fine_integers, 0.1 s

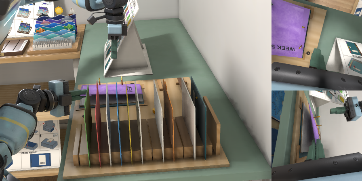R 328 199 50, 79 59 -14, 6 16 99, 1. L 435 379 119, -9 0 -100, 0 100 0, 0. Base. Camera 446 -1199 628, 4 92 -38, 100 -6 -5
32796,19895,5046,8041,18176,15021,133,43527,37929,11855,-10,-30500,61,0,0,0,0

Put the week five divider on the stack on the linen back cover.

32801,19882,5061,8040,18163,15026,3633,43518,37903,11873,-13,-30520,61,28,-2,-7,0
